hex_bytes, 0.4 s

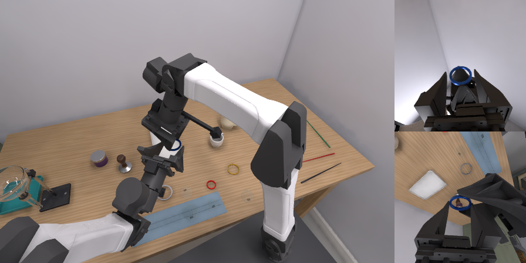R -72 458 387, -36 93 10, -41 -6 -91, 49. L -75 474 381, 31 -26 92, -95 0 32, 62. Camera 747, 0 73 69, 100 0 0

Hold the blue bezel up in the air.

8008008008008008005D8800800800800800800408
